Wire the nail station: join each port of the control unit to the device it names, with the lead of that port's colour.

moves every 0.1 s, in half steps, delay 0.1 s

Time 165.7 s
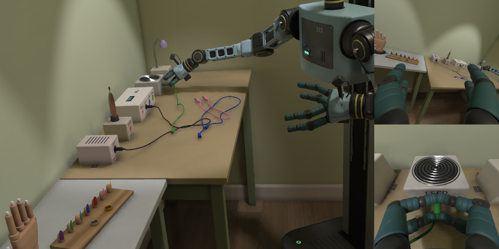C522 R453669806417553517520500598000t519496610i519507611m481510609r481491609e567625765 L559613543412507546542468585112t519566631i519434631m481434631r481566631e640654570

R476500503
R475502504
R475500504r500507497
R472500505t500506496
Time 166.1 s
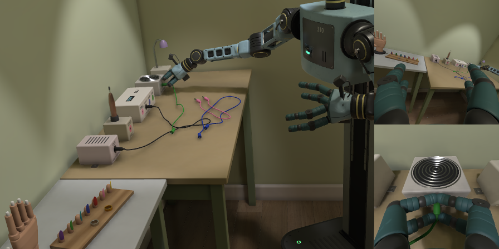C522 R451669806417553517520500598000t519496610i519506610m481510608r481491607e563625763 L560613543412507546542468585112t519566631i519434631m481434631r481566631e640654570

hold
R479500505t500505497i500492495m500495498r500506498
R486500502t500504498i500494497m500496500r500505500
R492498501
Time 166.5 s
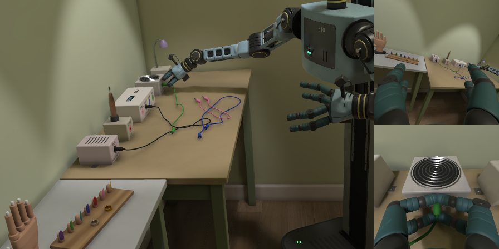C522 R451669806417553517520500598000t519496609i519506609m481510607r481491607e562626762 L561613542412507546542468585112t519566631i519434631m481434631r481566631e640654570

R497498500
R497498498
Rm500496499
hold
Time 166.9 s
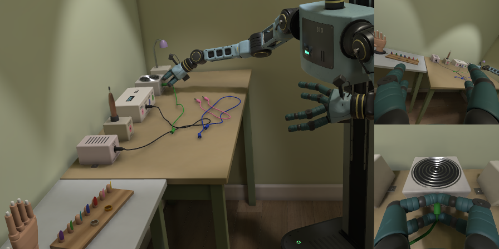C522 R451669806417553517519500598000t519496610i519507610m481511608r481491608e564625764 L560613543411507546542468585112t519566631i519434631m481434631r481566631e640654570

Rm500495498
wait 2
R498500499t500502498i500495496m500497499r500502499
R504498498t500493500i500505499m500504501r500495501e510494510
R510494497t500483500i500515500m500512502r500486502e520490514
R518488496t500480500i500518500m500515502r500483502
